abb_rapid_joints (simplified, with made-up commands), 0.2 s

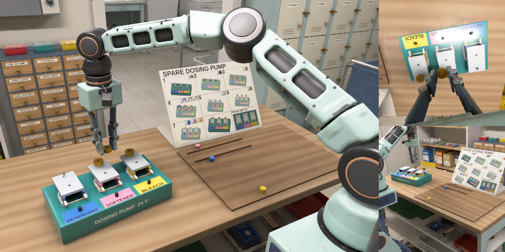R joints -11 59 51 59 -42 79 -140, 560 354 174, -1 0 -100, -23 97 0, 27. Torso joints 344. Base. Camera -208 512 635, 78 -43 -46, -47 -88 3
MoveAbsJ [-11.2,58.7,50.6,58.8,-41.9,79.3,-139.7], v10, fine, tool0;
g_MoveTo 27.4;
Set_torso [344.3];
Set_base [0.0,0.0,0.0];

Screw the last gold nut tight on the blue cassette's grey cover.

MoveAbsJ [-13.6,62.2,51.2,54.1,-44.3,79.8,-150.8], v150, fine, tool0;
g_MoveTo 16.6;
